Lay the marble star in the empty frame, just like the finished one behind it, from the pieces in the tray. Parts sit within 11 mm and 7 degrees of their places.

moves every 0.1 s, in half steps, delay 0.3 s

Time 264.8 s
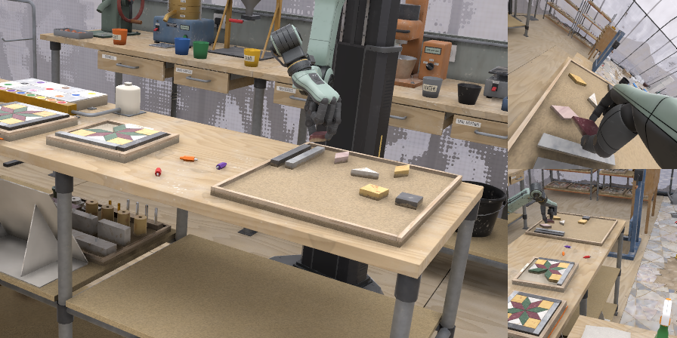C518 R554611683503600497572496431019t520530649i520582650m508554576r487551567e557593774

R372500521502540503500
R372500521501542502500
R373500523500542503500
R373500523501540504500
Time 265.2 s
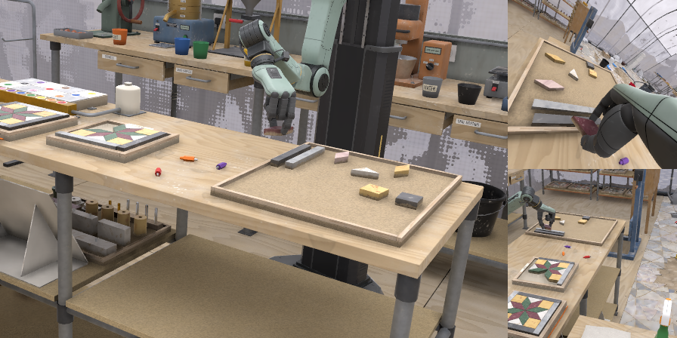C518 R523611689502600497545496411019t520530649i520582650m508554576r487551567e552593775

R373502523502540503500
R372500521501542502500
R372500521500542503500
R370500522500540503500
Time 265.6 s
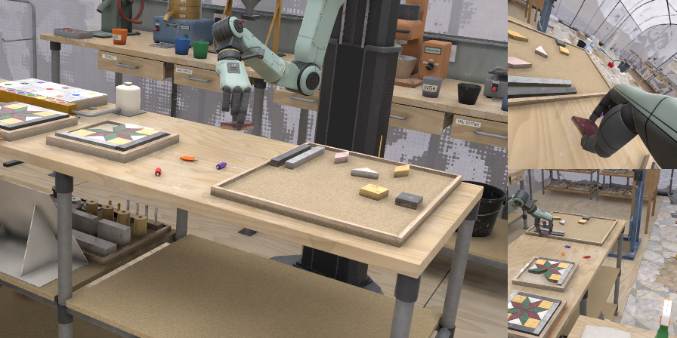C518 R495611694501600497515497401019t520530649i520582650m508554576r487551567e545592774

R372500524501540502500
R373502523501542502500
R372504521501542504500
R372506521501540504500
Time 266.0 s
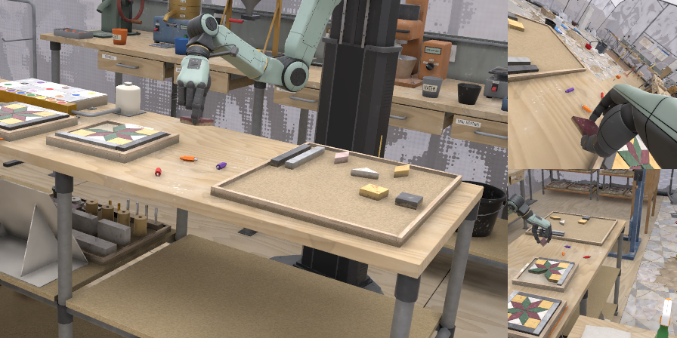C518 R467611699501600497484497401019t520530649i520582650m508554576r487551567e534589772

R375510522500540503500
R381514519500538503500
R391516519500536503500
R405516515501530504500
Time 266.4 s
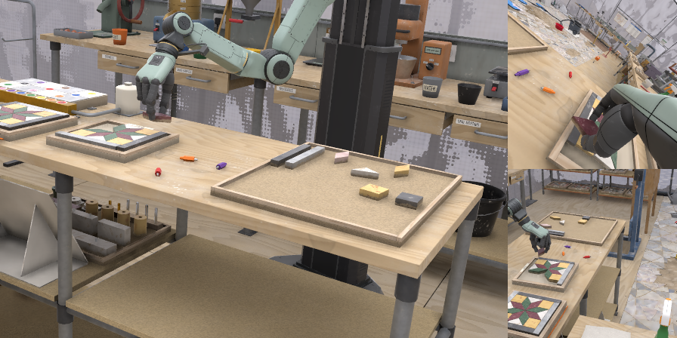C518 R439612704500600498455498411019t520530649i520582650m508554576r487551567e521583769

R421518513501526504500
R442516510500520503500
R459514506500514503500
R472508504500510503500
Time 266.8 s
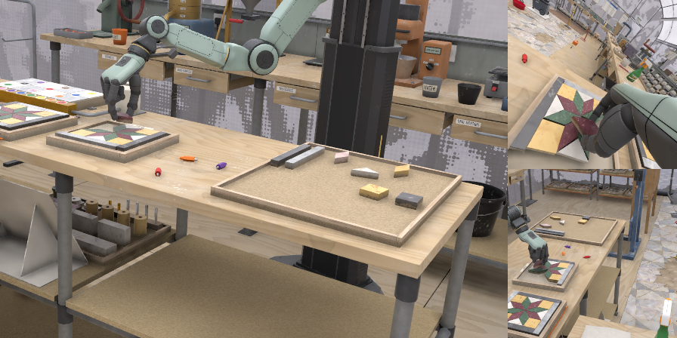C518 R415615708499600498433498425019t520530649i520582650m508554576r487551567e510576767

R487504500
R494500499
R499500498501500502500
R500500500
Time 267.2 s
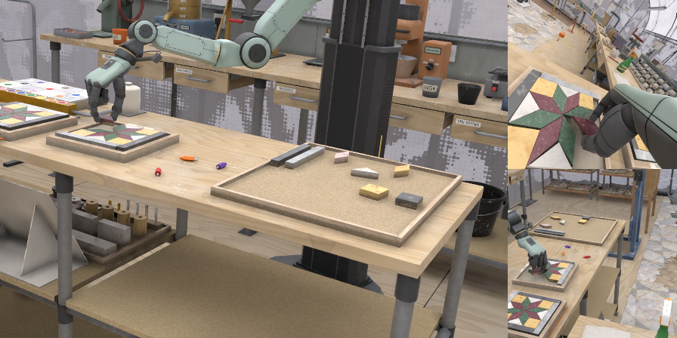C518 R405618710498600498425497434019t520530649i520582650m508554576r487551567e505573766

hold
hold
R502510499501500502500
R500520497
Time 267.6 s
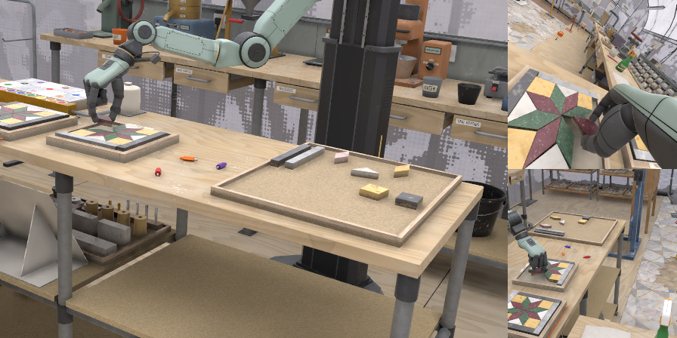C518 R404619710498600498425497434019t520530649i520582650m508554576r487551567e504572766

R500524497
R500520500
R500516500
R500512500
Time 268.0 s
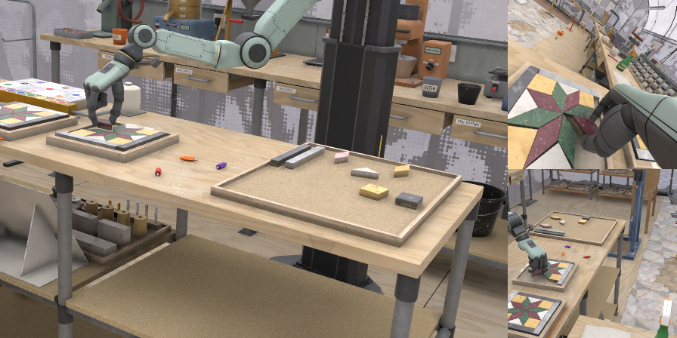C518 R404622710497600499425497434019t520530649i520582650m508554576r487551567e505573766

hold
R502502499
hold
R501500502
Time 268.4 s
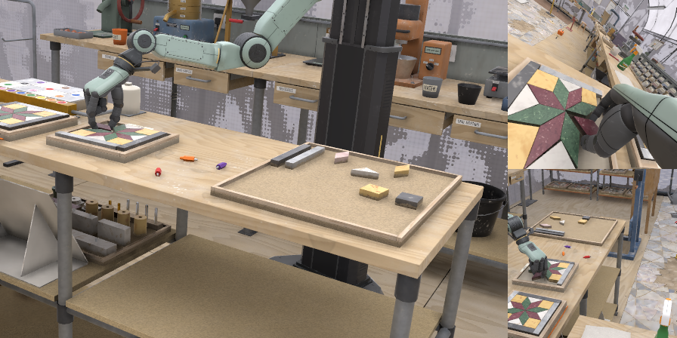C518 R404625710497600499425497434019t520530649i520582650m508554576r487551567e505573766

hold
Rt503521494
R500500500t502516496i501486496
Rt501505499i501495499
